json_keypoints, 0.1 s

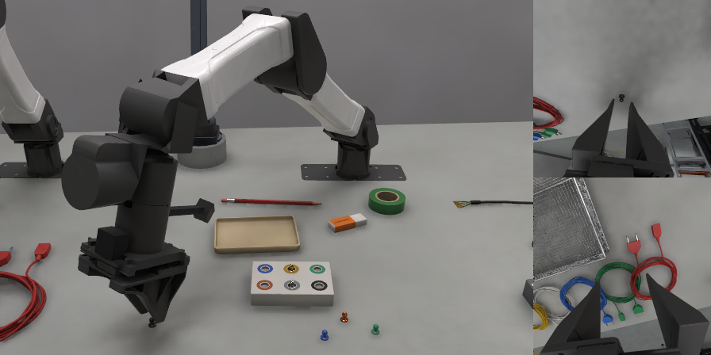R 398 -296 116, -7 3 -100, 2 100 3, 75. L 493 0 25, 28 -19 -94, 58 82 0, 25. Camera 1019 147 474, -89 -1 -45, -2 100 0
{"right": {"points": [406.0, -299.7, 235.9, 396.6, -343.1, 114.7, 398.9, -248.1, 117.8]}, "left": {"points": [459.7, 23.3, 137.5, 506.5, 18.6, 24.8, 480.4, -18.4, 24.6]}}

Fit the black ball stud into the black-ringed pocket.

{"right": {"points": [406.0, -299.7, 235.9, 396.6, -343.0, 114.7, 398.9, -248.1, 117.8]}, "left": {"points": [460.9, 21.6, 131.4, 506.9, 17.4, 18.4, 480.7, -19.6, 18.2]}}
